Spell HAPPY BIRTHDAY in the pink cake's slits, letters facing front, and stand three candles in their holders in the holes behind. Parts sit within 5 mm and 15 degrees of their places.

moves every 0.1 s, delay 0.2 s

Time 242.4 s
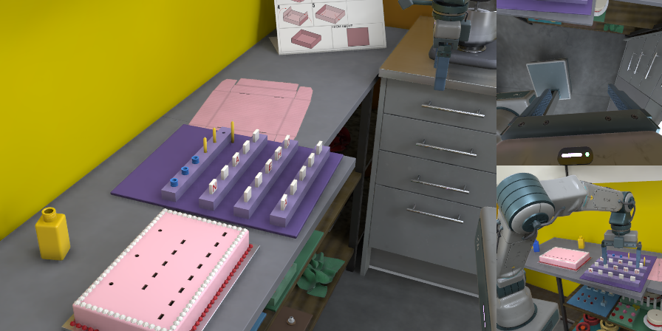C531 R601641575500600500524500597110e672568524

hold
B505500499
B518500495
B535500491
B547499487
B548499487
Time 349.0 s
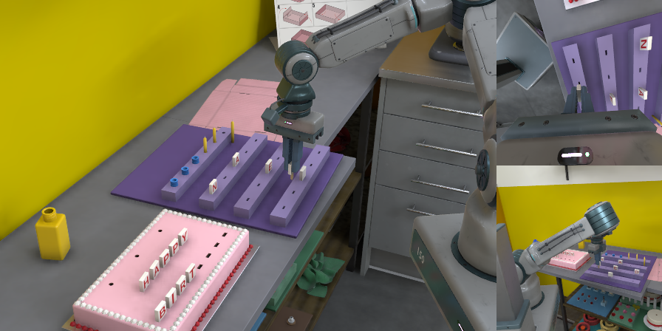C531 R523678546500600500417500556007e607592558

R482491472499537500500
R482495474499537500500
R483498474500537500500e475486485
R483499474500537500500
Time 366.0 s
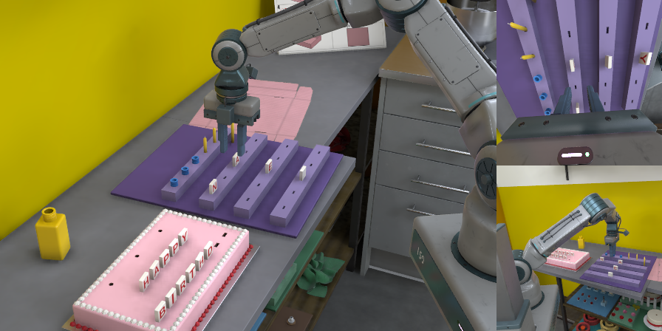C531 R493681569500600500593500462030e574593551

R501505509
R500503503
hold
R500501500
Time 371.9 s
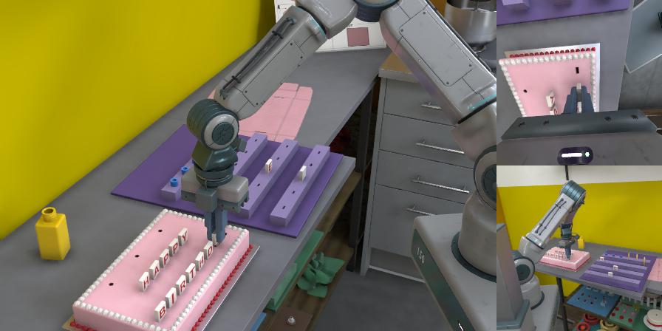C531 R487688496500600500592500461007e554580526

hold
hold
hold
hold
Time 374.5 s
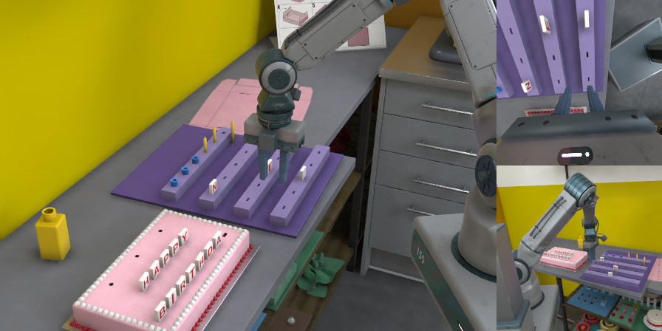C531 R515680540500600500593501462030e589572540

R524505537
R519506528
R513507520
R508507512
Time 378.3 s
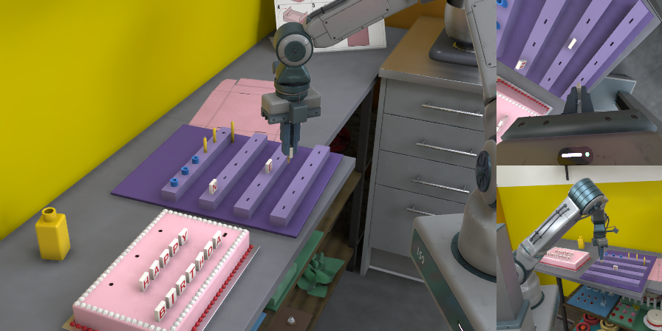C531 R522672550500600500591500541007e603576547

R484499478500463500500
R484499478500463500500
R485499477500463500500
R485498478500464500500
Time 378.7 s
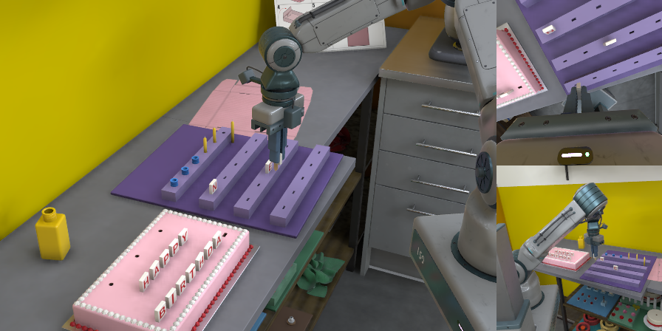C531 R515671541500600500558500581007e598580549

R485498478500464500500e484515508
R484499478500463500500
R484499478500463500500
R484499477500463500500
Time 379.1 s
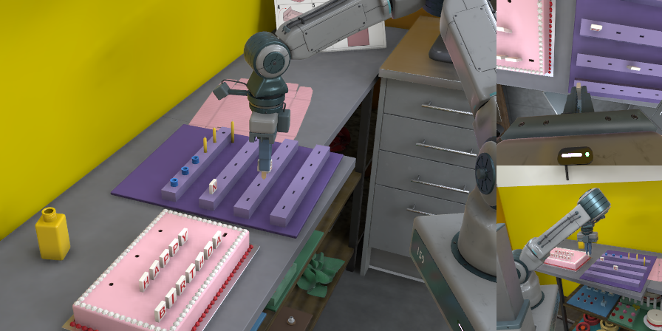C531 R509671531500600500510500599007e592585552

R484499477500464500500
R483499476500464500500
R482499475500463500500e477515500
R482499474500463500500e475516499
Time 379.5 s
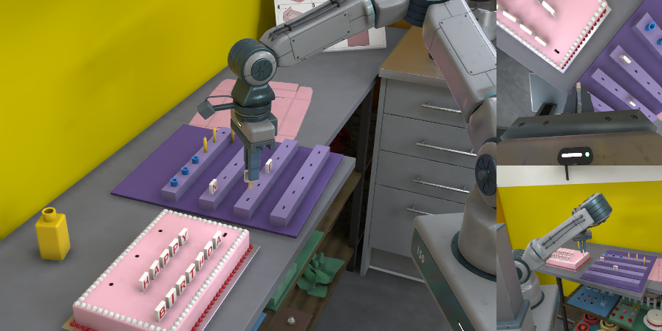C531 R502670522500600500459500591007e584590553

R482500474500464500500e474515497
R482501475500468500500
R485503477500473500500
R488504482500483500500
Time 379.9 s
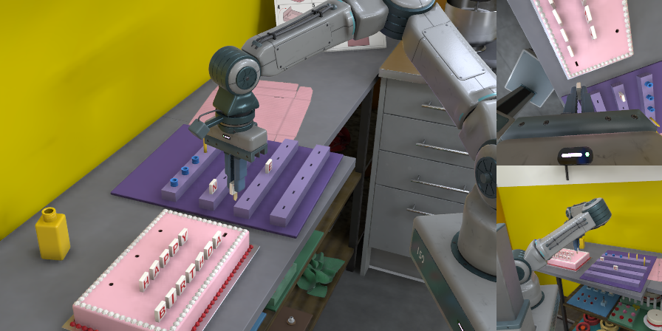C531 R495670512500600500419500559007e574596553

R491505487500491500500
R495504493
R498503497
R500501500500500501500
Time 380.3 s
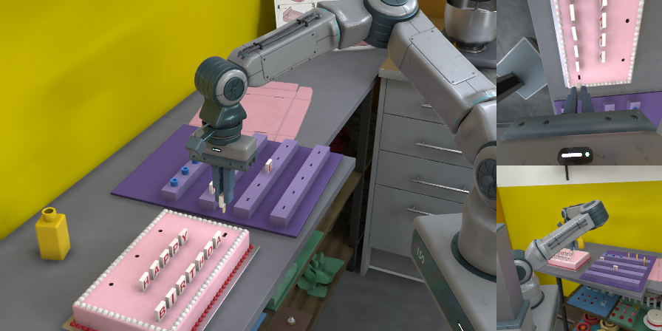C531 R490672505500600500408500539007e566599550

hold
hold
hold
R501510502
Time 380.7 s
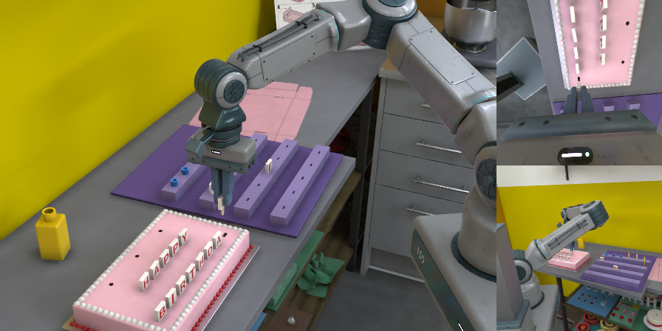C531 R490672504500600500408500539007e565600550

R502520503
R501525503
R500524501
R500520500
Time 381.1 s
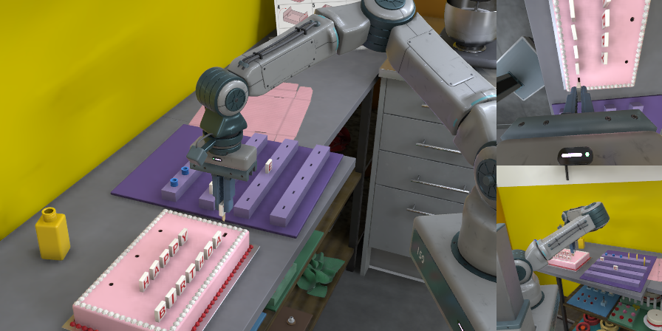C531 R491677505500600500408500539007e565601551

R500516500e496503499
R500514500e496499497
R500514499500499500500e497497497
R500514499e497500498
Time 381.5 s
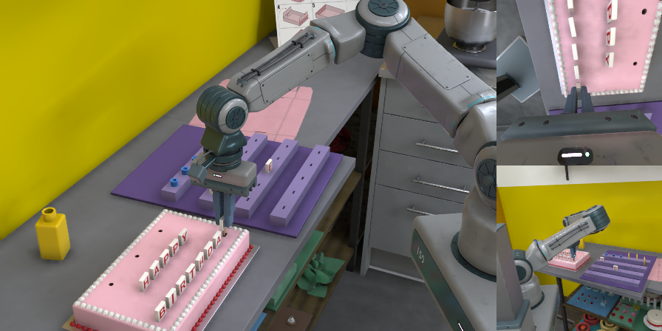C531 R491685505500600500408500539007e563605551

R500510500
R500506500
R500504500
hold
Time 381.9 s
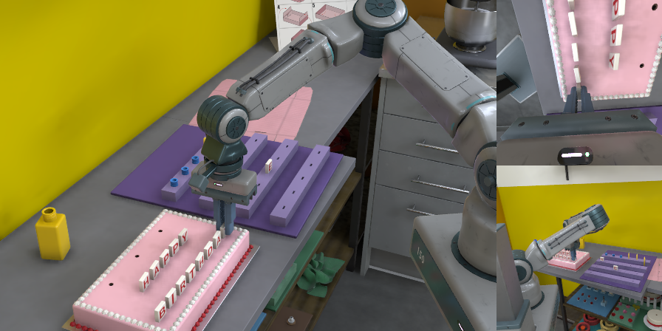C531 R491689505500600500408500538007e562604550

hold
R499502499500500500535
hold
hold
hold
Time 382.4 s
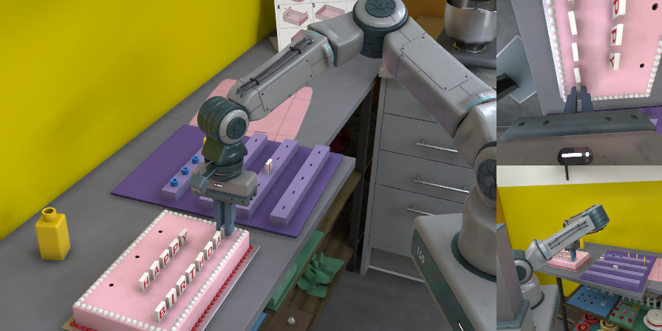C531 R491690505500600500408500538018e562604550

hold
R500496501
R500490501
R500480501
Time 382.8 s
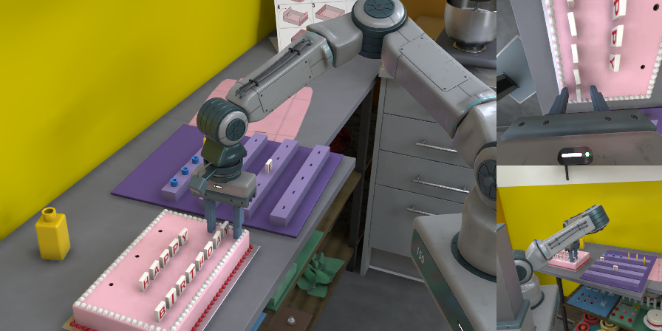C531 R491690505500600500408500538042e562605550

R497473504499502500500
R490477517498512501500
R482487531497523501500
R479496537496530502500
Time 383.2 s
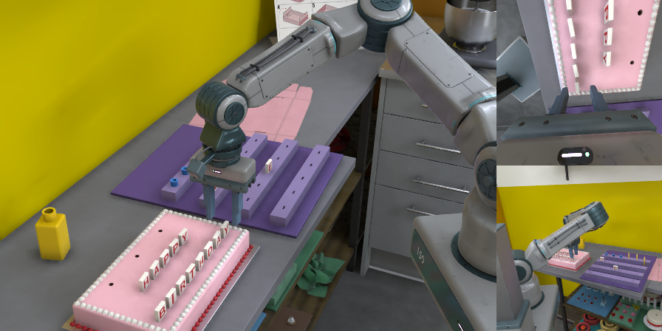C531 R490682506500600499409500540042e564601550

R479500536496533503500
R481503533496534504500
R481504531497534505500
R481505531498534505500e502505503
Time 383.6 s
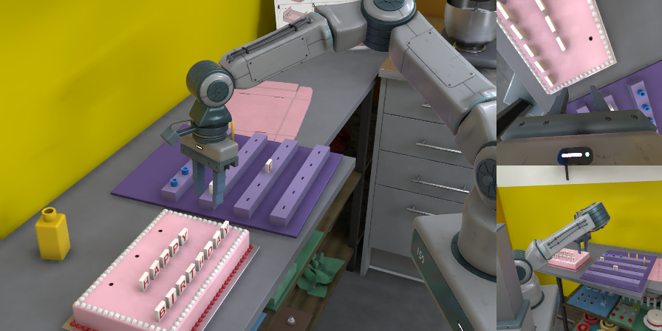C531 R481680521495600495434501575042e566601551

R481504531499534506500
R481504531499534506500
R482504532499534506500
R481505534500533505500
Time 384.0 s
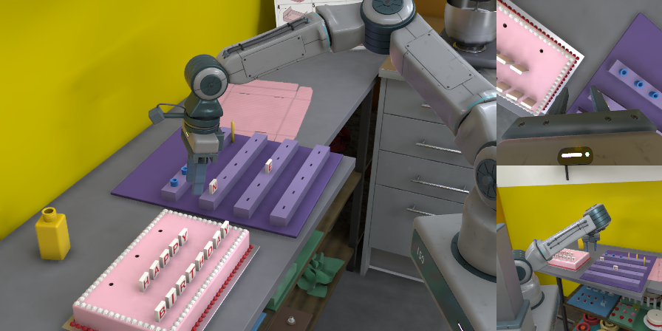C531 R473682534485599497477500597042e566603552

R481505535501533505500
R481506533502529505500
R485507529502524504500
R488508522501516503500
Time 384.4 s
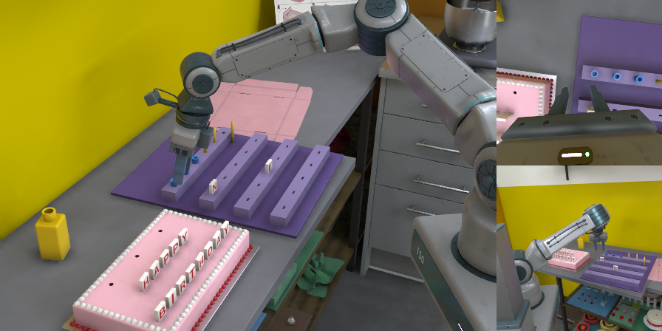C531 R465684548478598505524500597042e564603551

R492508515501508502500
R496506507501503501500
R499503503
R500501500500500500500
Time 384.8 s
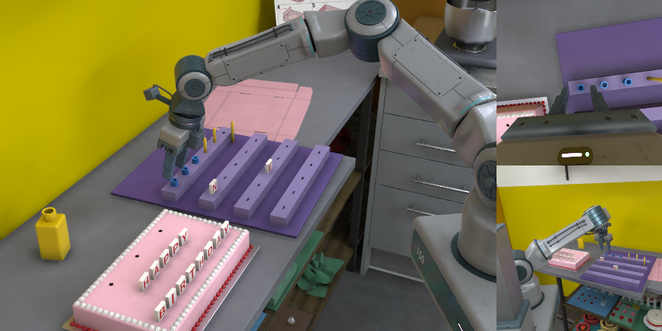C531 R461687556476597511542500591042e560606550

hold
hold
R500504500
R501508500
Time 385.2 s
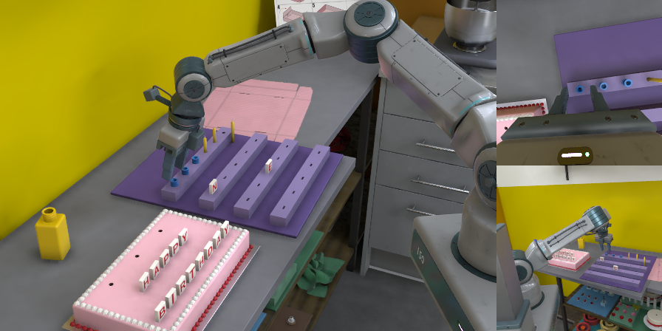C531 R461687556476597511543500590042e560606550

R501512500
R501512499
R500511499
R500509500
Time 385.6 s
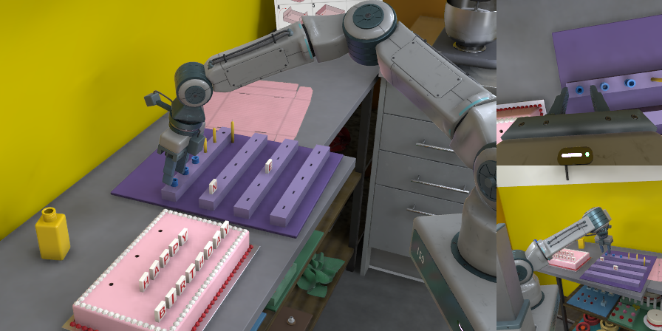C531 R461691556476597511543500590042e559608550

R500505500
R500502500
hold
hold
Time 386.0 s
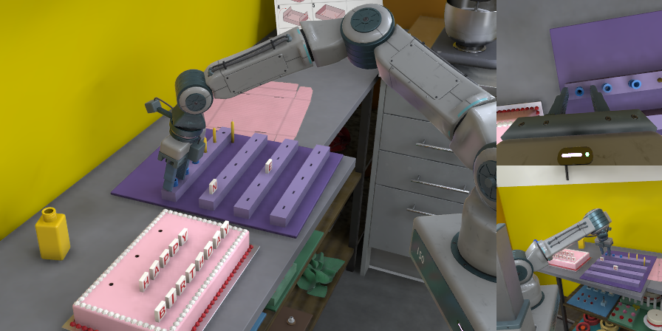C531 R461694556476597511543500590042e559609550

R500500500500500500470
hold
hold
R500500500500500500495
R500498500
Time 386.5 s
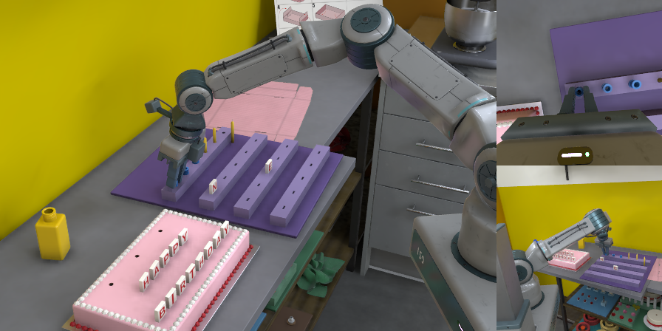C531 R461694556476597511543500590016e559610550

R500494500500500500494
R500484499
R500473498
R498466490500499500500
R495465475500498500500
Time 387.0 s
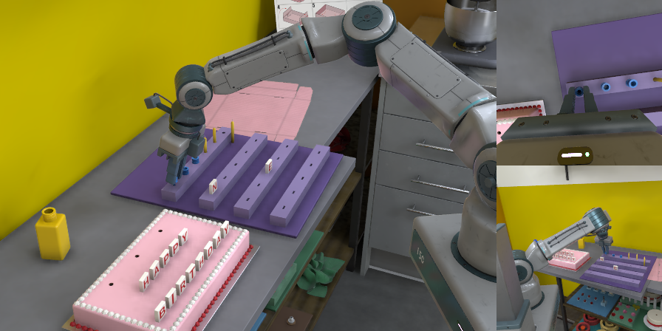C531 R461690556476597511543500590016e559608550

R490470461500497500500
R489479451500496500500
R488489446500495500500
R488495445500495500500
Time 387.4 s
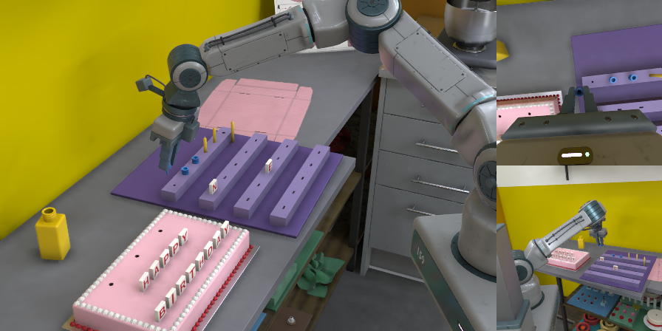C531 R458677545476596511540500592015e559600546

R488498445500496499500
R488498445499496500500
R488498445499495500500
R488498446500495500500
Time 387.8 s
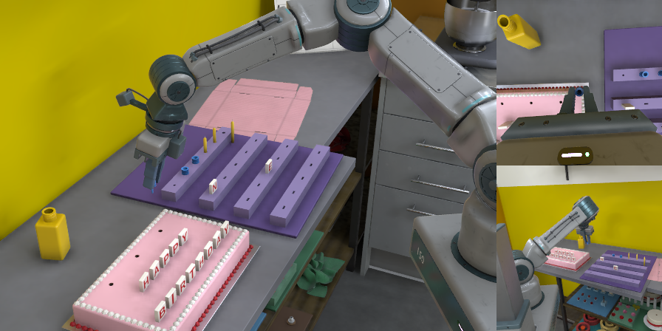C531 R454675522476597509534500594015e552597539

R488498446500495500500
R488498445500495500500
R488498445500495500500
R487499445500496500500
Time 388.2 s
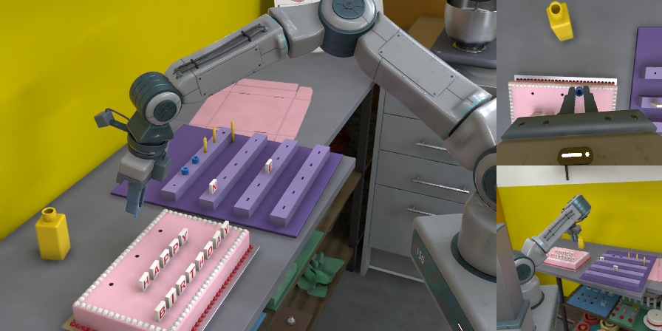C531 R449674499475597507527500596015e544596530

R489500449500496500500
R491501456
R493503466500498501500
R495505477
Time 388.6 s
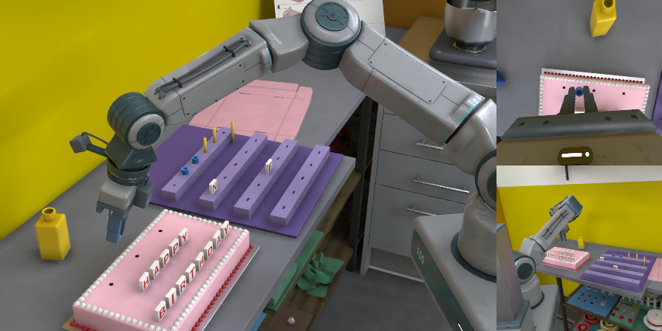C531 R444674478475597506521500598015e535597518

R497505487
R498504494
hold
R500501500
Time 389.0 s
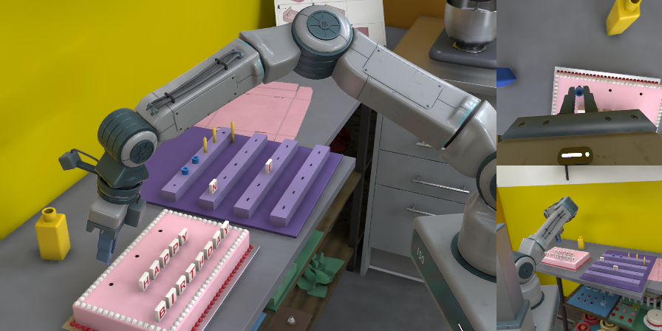C531 R443675469474596505520500598015e531599512

hold
hold
R502507499
R503515499
R503519499
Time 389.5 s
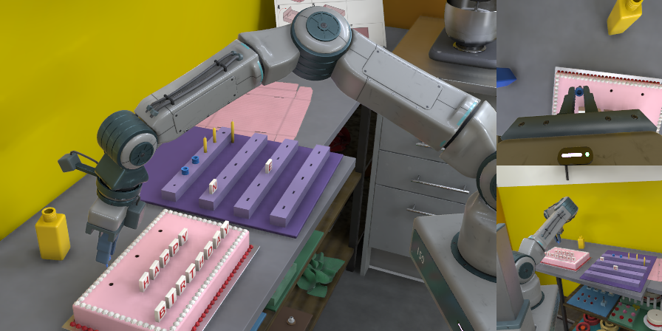C531 R442676469474596505520500598015e530599512

R501518500
R500516500
R500515500
R500514500
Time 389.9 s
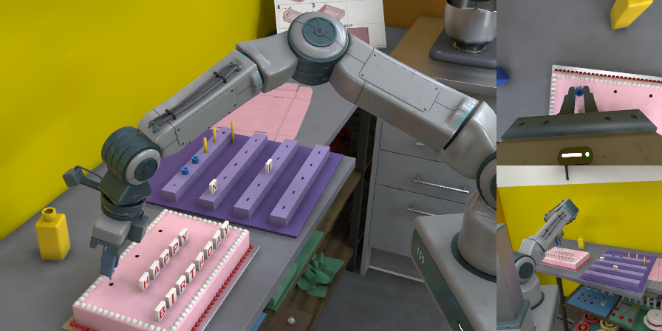C531 R443683468474596505520500598015e529601512

R501513499
R500514499
R500513499
hold
